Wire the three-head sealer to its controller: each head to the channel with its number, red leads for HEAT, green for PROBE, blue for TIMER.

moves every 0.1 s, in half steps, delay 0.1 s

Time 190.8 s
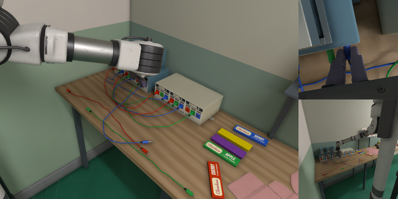C535 R501648488525593525571500430010e503563390

R498500497
hold
hold
R500498500
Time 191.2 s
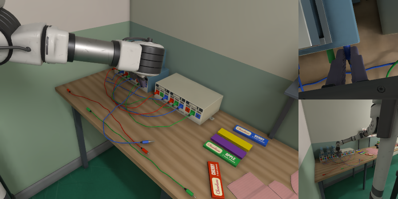C535 R501648488525593525571500430010e503563390

hold
hold
hold
R500500500
hold
hold
hold
R500500500500500500510
R500500500500500500507
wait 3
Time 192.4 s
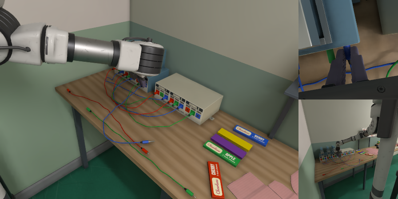C535 R501647488525593525571500430010e503563390

hold
R499498498
R496486495
R493474488500500500506
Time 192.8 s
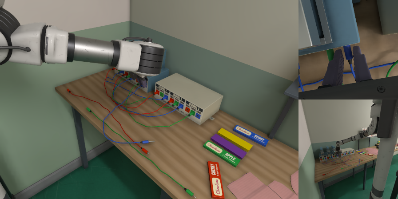C535 R501647488525593525571500430017e503563390

R491464472500502500500
R493464452501508502500
R501476426501514502500e517484439
R507492407500518500500e516488425
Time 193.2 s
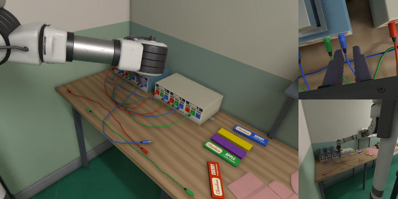C535 R500641482526593525569500428017e506560384

R511498393498520501500e513490415
R512500390498522501500e508494408
R512500387500522500500e503492405
R509500387500522500500e497492404
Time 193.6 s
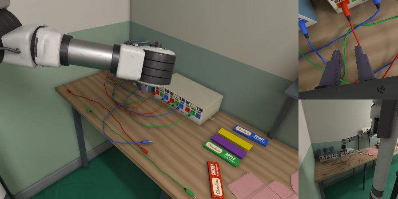C535 R502639460529594521558500418023e508558365

R510502389498522501500e491494403
R510504389498522501500e484496404
R510508389500522500500e479492403
R510512389500522500500e473492405
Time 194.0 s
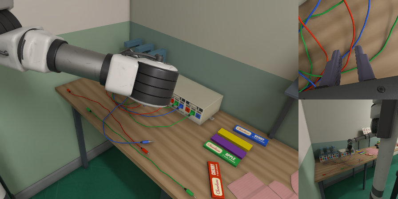C535 R503639439531594516546500411023e507557344

R510516389498522501500e467494407
R510518391498522501500e461498409
R509520403500520500500e461494419
R506518420500516500500
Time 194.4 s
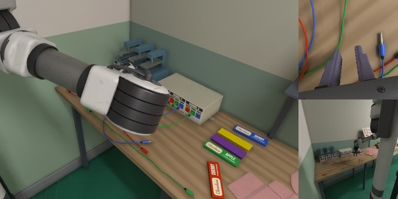C535 R506643413533594511529501404023e499555323

R506512445500512500500
R503508468
R501506484498502501500
hold
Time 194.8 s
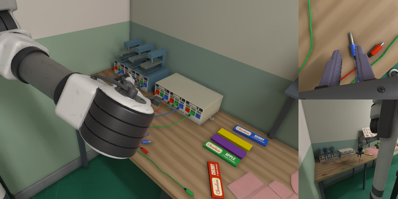C535 R507645400534594508520501402023e493555312

hold
hold
R499512498498500501500
R496524498498500504500
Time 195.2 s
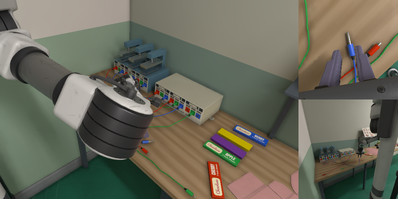C535 R507646399534594507520501402023e493554312

R496534498498500504500
R496538498498500504500
R499536498
R500528500e502512506
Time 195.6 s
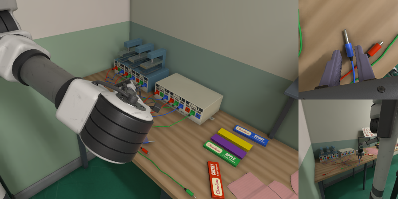C535 R506652399531595506520500402023e493559313

R500516500
hold
hold
R500500500500500500477
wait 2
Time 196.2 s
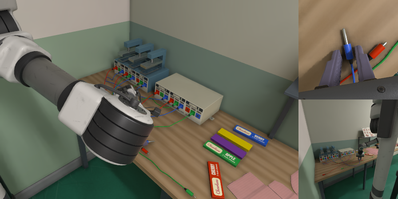C535 R506656399531595506520500402023e494560314

hold
hold
hold
hold
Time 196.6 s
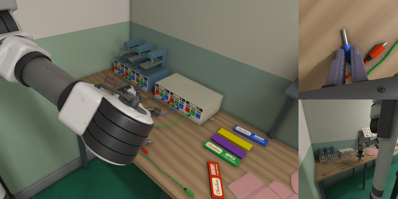C535 R506656399531595506520500402010e494560314

hold
R500488500
R500474500
R508460504500496500500
R519452508500492500500
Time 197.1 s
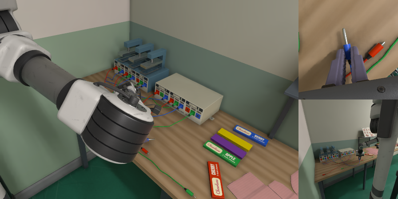C535 R506653399531595506520500402010e494559314

R540452520500486500500
R558456529502480499500e516450518
R575462538500474497500e521452527
R584470544500470497500
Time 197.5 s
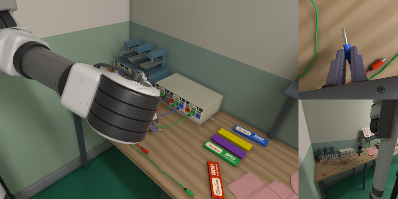C535 R516643404530595510532500405010e496550315

R591482546502466499500e522472536
R592492545503466498500e520476540
R592500545503466498500e520492543
R590504545500468497500e521506544
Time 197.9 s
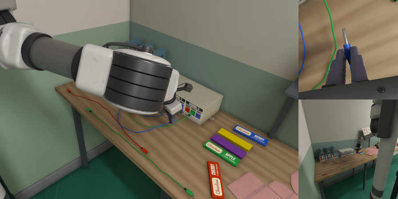C535 R535640413528594518554500416010e500543323

R579508540500472497500e518510544
R564512534500476497500
R547522525502482499500
R533528520502490499500
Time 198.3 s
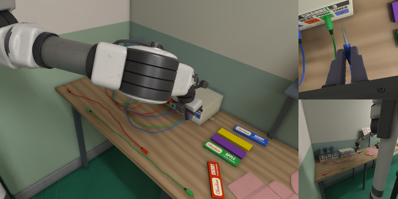C535 R551642422525594524569500428010e504545333

R521528514
R510524510
R504514505
hold
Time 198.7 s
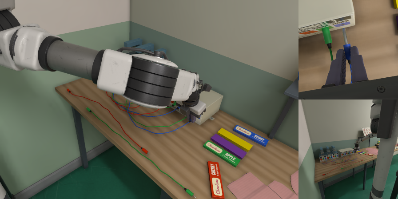C535 R555647424525594525571500430010e506551337

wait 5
R499500498
hold
hold
hold
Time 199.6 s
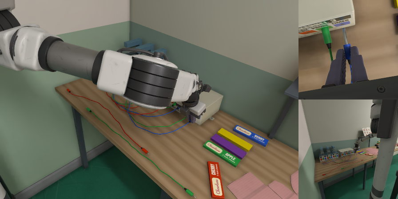C535 R555648424525594525571500430010e506551337

R503500500500498500500
R504498502498496501500
R505498506
R506500508
R508500507
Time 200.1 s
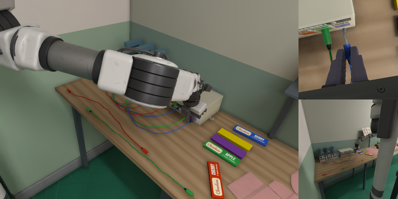C535 R556647425524594525572500431010e506551338

R508500507
R508500507
R509500508e502498509
R509500508e502496509
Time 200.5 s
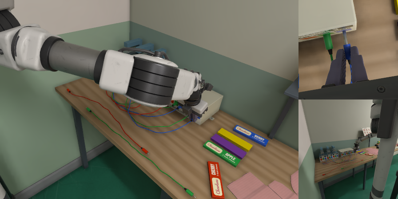C535 R557647426524594525573500431010e506552340

R509500508e502498509
R509500508e502504509
R511500511502500499500e502502509
R511500511503500498500
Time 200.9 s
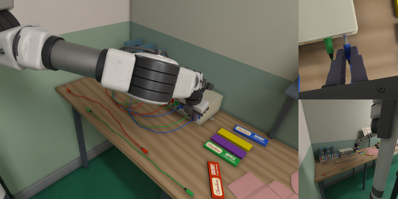C535 R558647428523594525573500431010e507552342

R510500510
R514500512
R515500513502500496500
R518500517504500495500
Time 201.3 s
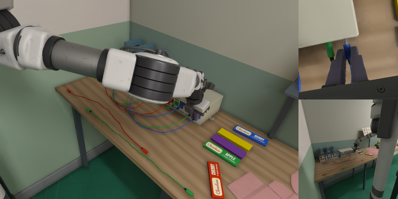C535 R559647428523594525573501431010e507552343

R519500518
R521500521505500494500
R523500523507500492500
R521500521
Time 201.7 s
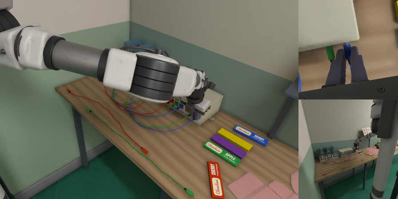C535 R560647429523594524573500431010e507553344

hold
hold
R511500511506500495500
R508500507505500496500
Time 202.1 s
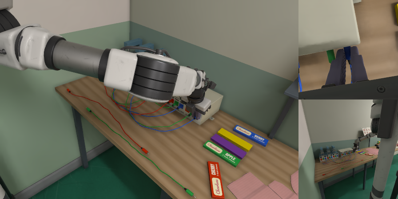C535 R561647430523594524573500431010e507553345

R501500502503500498500
R499500498
R498500497502500499500
hold
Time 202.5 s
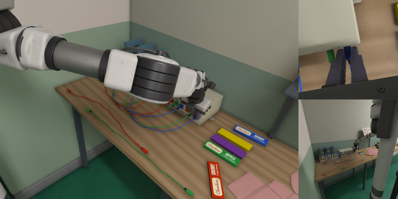C535 R561647430524594525573500431010e507553344

hold
R500500500
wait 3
R499500498500500500510
R499500498500500500507
hold
hold
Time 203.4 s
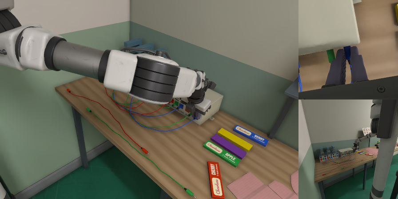C535 R561647430524594525573500431010e507553344

hold
hold
R499496498
R495484494
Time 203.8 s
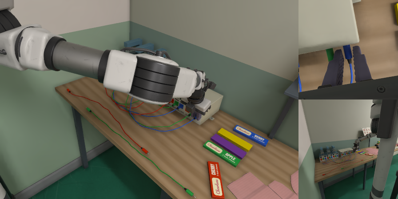C535 R561647430524594525573500431017e507553344

R489472489500502500506
R482464483500508500500
R476468478500516500500
R471480475500524500500e495470476
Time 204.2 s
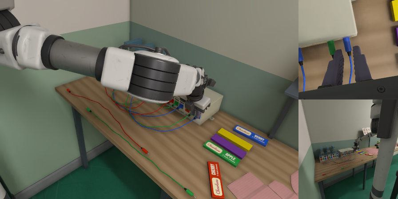C535 R558642427524594525571500429017e506549340

R465494471500532500500
R461500469500536500500
R459502466500538500500
R457500467500538500500e493494478
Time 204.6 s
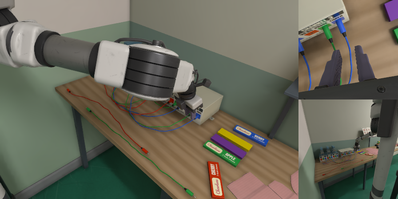C535 R552640422529594520557500418023e505545334

R458500469500538500500e495494484
R458500469500538500500
R459498466500538500500
R459500466501538502500
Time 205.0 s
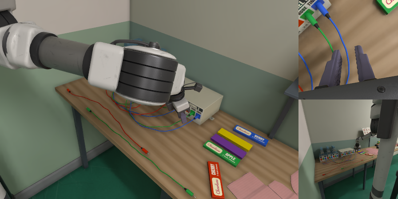C535 R542640414534593510528500404023e503544330

R458500469501538502500
R458502469498538501500e496508491
R457502467498538501500e497502492
R456504466500538500500
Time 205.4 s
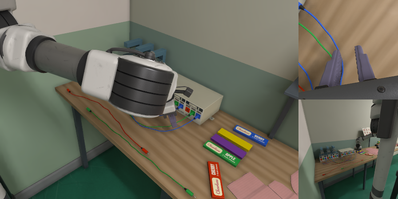C535 R533639407535594500500500400023e502546326

R456506466500538500500
R457506467500538500500
R457510467500538500500
R456512468500538500500e494520492
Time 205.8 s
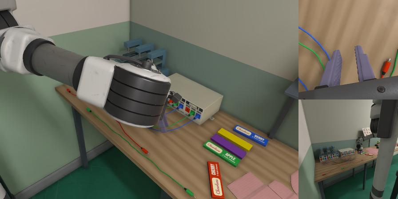C535 R524640400534594490472500404023e500550323

R456514468498538501500e494522492
R457514467498538501500e491524489
R457516467500538500500e489526486
R461516472500534500500e490524487
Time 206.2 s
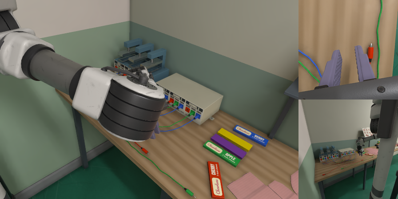C535 R514643393530594481446500416023e498555320

R469512479500526500500
R479508486500518500500
R488504491500510500500
R495502496
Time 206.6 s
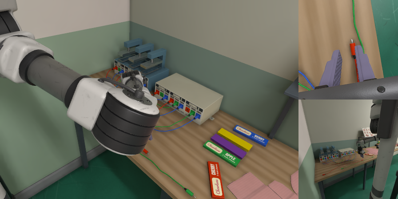C535 R507645388526593475430501429023e496559318

hold
hold
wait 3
R501502502
hold
